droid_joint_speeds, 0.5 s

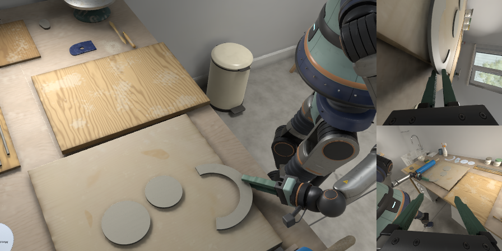R joints 66 39 -28 100 -65 90 -14, 416 -93 410, -5 85 -52, 97 -9 -24, 80. L joints -41 7 56 101 -73 68 11, 231 451 32, 89 -28 -37, 41 9 91, 12. Torso joints 424. Camera 278 1103 917, 14 -66 -74, -96 -27 6

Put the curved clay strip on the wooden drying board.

[0.00, 0.00, 0.00, 0.00, 0.00, 0.00, 0.00, 0.00, -0.03, 0.01, 0.02, 0.06, 0.01, -0.01, 0.06, 0.92, 0.000]
